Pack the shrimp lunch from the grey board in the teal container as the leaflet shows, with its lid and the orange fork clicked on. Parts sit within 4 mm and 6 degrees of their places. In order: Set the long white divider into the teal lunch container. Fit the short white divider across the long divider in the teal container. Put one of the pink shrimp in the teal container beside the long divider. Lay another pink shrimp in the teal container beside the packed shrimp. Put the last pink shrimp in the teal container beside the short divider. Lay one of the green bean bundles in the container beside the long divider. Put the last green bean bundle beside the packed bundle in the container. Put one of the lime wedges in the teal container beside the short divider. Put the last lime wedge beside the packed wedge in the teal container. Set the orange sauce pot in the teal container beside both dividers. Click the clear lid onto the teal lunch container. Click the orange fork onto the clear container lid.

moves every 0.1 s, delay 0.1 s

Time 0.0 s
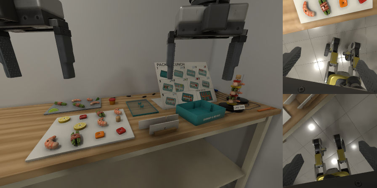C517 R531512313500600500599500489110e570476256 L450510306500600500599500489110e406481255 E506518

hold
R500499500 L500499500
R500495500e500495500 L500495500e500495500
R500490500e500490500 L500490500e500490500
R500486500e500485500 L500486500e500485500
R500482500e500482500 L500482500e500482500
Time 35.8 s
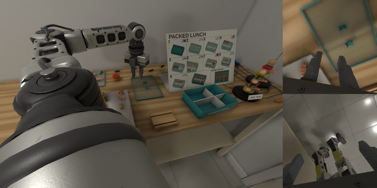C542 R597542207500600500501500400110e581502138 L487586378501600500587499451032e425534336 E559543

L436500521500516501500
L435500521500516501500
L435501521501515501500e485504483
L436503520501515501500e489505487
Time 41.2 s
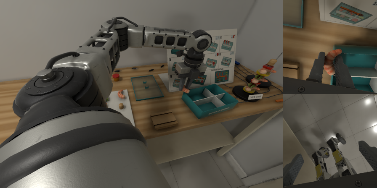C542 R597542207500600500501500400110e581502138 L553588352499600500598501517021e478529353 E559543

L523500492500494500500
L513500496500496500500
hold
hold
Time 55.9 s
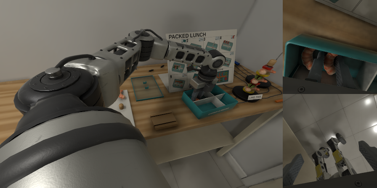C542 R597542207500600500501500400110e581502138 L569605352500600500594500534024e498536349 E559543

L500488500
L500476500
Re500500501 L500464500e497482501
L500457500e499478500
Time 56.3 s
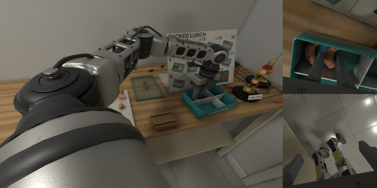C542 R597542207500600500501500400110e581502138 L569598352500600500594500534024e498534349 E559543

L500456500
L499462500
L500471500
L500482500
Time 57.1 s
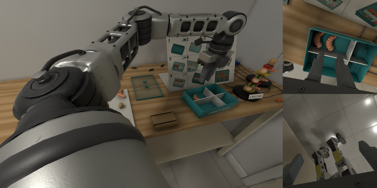C542 R597541207500600500501500400110e581502138 L569575352500600500594500534024e497522349 E559543

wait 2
B500500496
B500500484
B500500467
L501500499 B500500451
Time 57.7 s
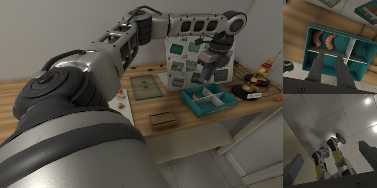C542 R597541206500600500501500400110e581502138 L569575352500600500594500534024e497522349 E559543

R500500498 L502500498 B500500439
B500500433
B500500433
B500500439
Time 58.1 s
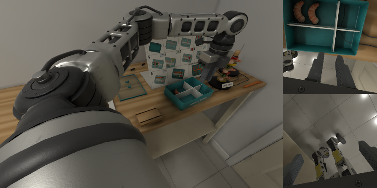C542 R597541206500600500501500400110e581502138 L570575352500600500594500534024e497522349 E559543

B500500449
R500500501 B500500464
L499500501 B500500481
B496500496
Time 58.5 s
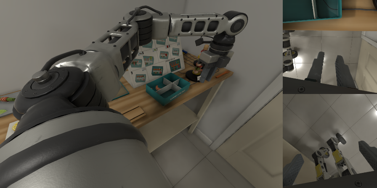C542 R597541206500600500501500400110e580502138 L570575352500600500594500534024e498522349 E559543

R500500502 L498500501 B485500505
B470500509
L498498499 B457500512
B447499514
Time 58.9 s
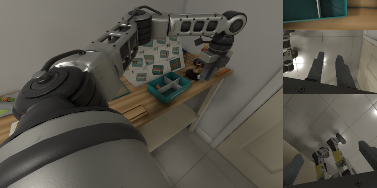C543 R597541207500600500501500400110e580502138 L569575352500600500594500534024e496522348 E559543

B441499515
B440499515
B443499515
B450499514
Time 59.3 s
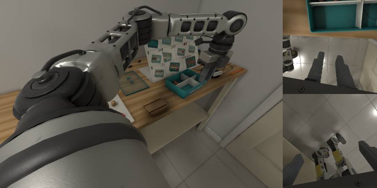C542 R597541207500600500501500400110e581502138 L569574352500600500594500534024e497522349 E559543

B460500511
B473500507
B487500503
hold
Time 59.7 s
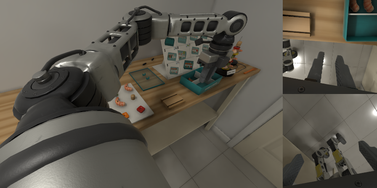C542 R597541207501600500501500400110e581502138 L570574352501600500594499534024e497522349 E559543

hold
hold
hold
hold
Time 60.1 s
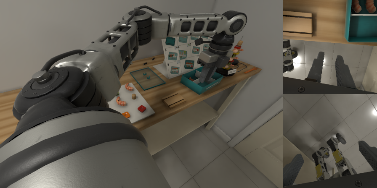C542 R597541207500600500501500400110e581502138 L569575352500600500594500534024e497522349 E559543

hold
L488501504500503500508
L473502508500506500500
L456502513500510500500
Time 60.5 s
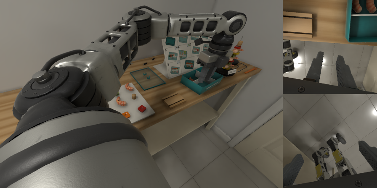C542 R597541207500600500501500400110e581502138 L566575353500600500595500531032e491523351 E559543

L446503516500513500500
L440504518500514500500
L438504518500515500500
L438504518500515501500
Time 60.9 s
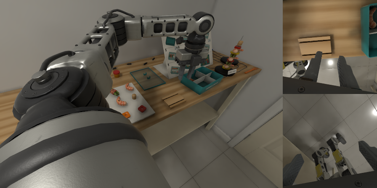C542 R597541207500600500501500400110e581502138 L542576360501600500599499513032e467526353 E559543

L438504518500515501500
L438504518499515501500
L438504518499515501500
L438504518500514500500
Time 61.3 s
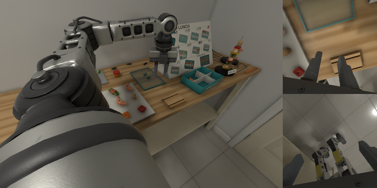C542 R597541207500600500501500400110e581502138 L516578368500600500600500490032e444531347 E559543

L438504518500514500500
L438504518500515501500e463512475
L439504518500515501500e467514475
L439504518500515500500e470510475
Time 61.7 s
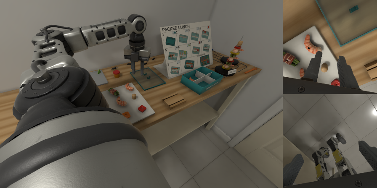C542 R597541207500600500501500400110e581502138 L492579375501600500596499472032e430534339 E559543

L438504518500515501500e475508476
L438504518501515501500
L439504519501515500500
L438504519500515501500
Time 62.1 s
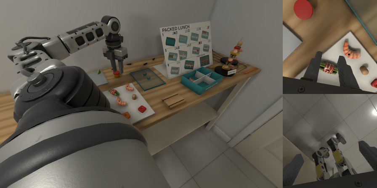C542 R597541207500600500501500400110e581502138 L466582383501600500588499452032e419539329 E559543

L438503518500515501500
L438504518500516501500
L439504518501516500500e497500497
L439504519501515500500e501501501
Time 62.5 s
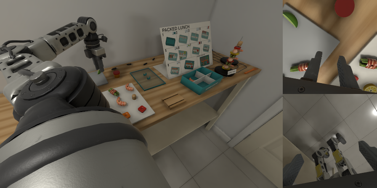C542 R597541207500600500501500400110e581502138 L439584390500600499575499434032e414539324 E559543

L440504519501515501500
L446505517500514501500
L451507516500512501500
L461512514501510501500
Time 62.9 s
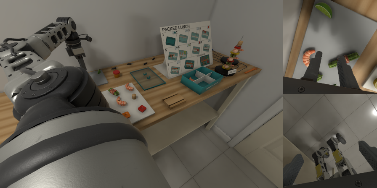C542 R597541207500600500501500400110e581502138 L413585398501600499559499419032e416537326 E559543

L474520510501507501500
L486520506501504501500
L495514504
L499507502
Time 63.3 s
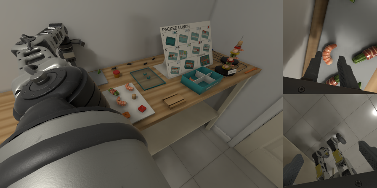C542 R597541207500600500501500400110e581502138 L400593401500600500550500413032e423537333 E559543

L501503501500500500500
hold
hold
hold
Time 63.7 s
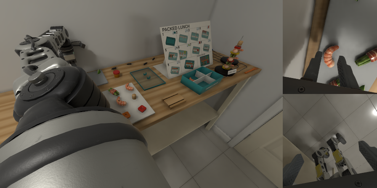C542 R597541207500600500501500400110e581502138 L400594402500600500550500413032e423537333 E559543

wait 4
L498510499500497500500
L496519499500495500500
L496519499
L499512500
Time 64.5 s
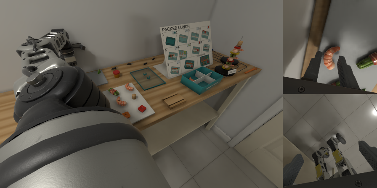C542 R597541207500600500501500400110e581502138 L399598402500600500553500415032e423539334 E559543

L500508499
hold
hold
hold
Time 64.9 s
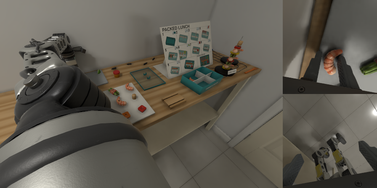C542 R597541207500600500501500400110e581502138 L399602402500600501553501416032e424540334 E559543

L500500500500500500497
hold
hold
L500500500499500500497
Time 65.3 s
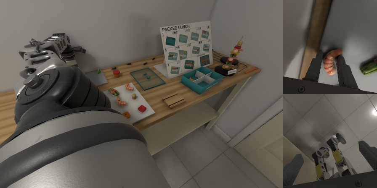C542 R597541207500600500501500400110e581502138 L399602402500600501553501416029e423540334 E559543

hold
L500500500500500500497
hold
L500500500500499500497
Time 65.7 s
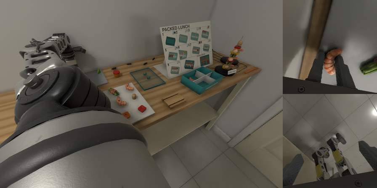C542 R597541207500600500501500400110e581502138 L399602402500600501553501415023e424540334 E559543

hold
hold
L500498500
L500486500
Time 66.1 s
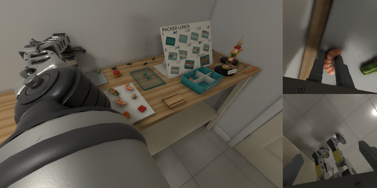C542 R597541207500600500501500400110e581502138 L399602402499600501554501416021e423540334 E559543

L502473499
L507462492500501499500
L511456482
L515462473500500500500
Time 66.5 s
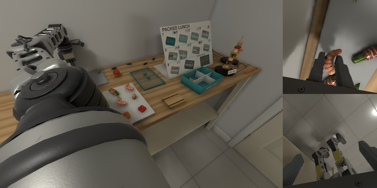C542 R597541207500600500501500400110e581502138 L401589399500600501553500415021e420537331 E559543

L520477465
L523487459
L528490452e476500455
L534491444e479499453
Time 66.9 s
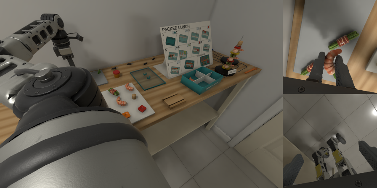C542 R597541207500600500501500400110e581502138 L410580384500600501553501415021e408536315 E559543

L536492439e482491451
L536492440e487490455
L532493447
L525495458
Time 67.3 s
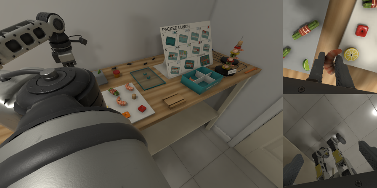C542 R597541207500600500501500400110e581502138 L424576360499600501553502415021e400534295 E559543

L516498472e499513486
L510498484e501526496
L505499493e502520502
hold
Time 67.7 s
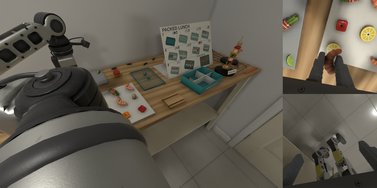C542 R597541207500600500501500400110e581502138 L431575350500600501553501415021e400541287 E559543

hold
L500500499
B501500500
B508500498
B521500495
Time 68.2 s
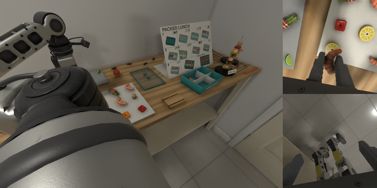C542 R597541207500600500501500400110e581502138 L431575349500600501553500415021e400541287 E559543

B537500491
B548499488
B552499487
B546500488
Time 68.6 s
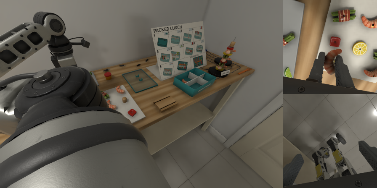C542 R597541207500600500501500400110e583502139 L431575349500600500553500415021e402541289 E559543

B534500491
B517500496
B504500506
B498500523
